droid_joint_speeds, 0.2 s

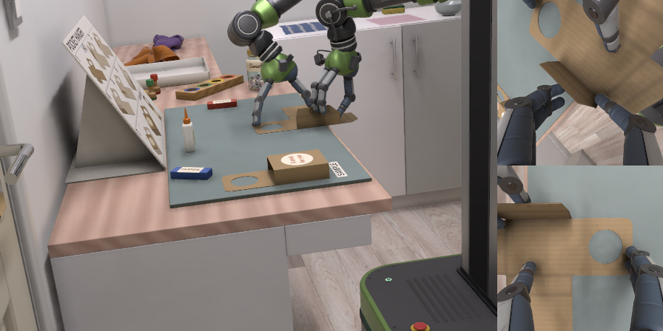R joints -20 19 47 25 -101 5, 434 8 24, -1 34 -94, 100 10 2, 126, tips 0 -75 145, 12 74 146, -12 75 146. L joints -35 -13 93 12 -85 65, 339 79 46, 38 23 -90, -76 -47 -45, 44, tips 0 31 145, 12 -30 146, -12 -30 147. Torso joints 808. Base. Camera 683 1694 489, -8 -94 -32, -99 12 -10

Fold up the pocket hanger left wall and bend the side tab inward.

[0.00, 0.00, 0.00, 0.00, 0.00, 0.00, 0.07, 0.000, 0.000, 0.000, 0.000, 0.000, 0.000, 0.000, 0.000, 0.000, 0.00, -0.06, 0.05, -0.11, -0.07, -0.69, 0.65, 0.000, 0.000, 0.000, 0.000, 0.000, 0.000, 0.000, 0.000, 0.000, 0.000, 0.000, 0.000, 0.00]
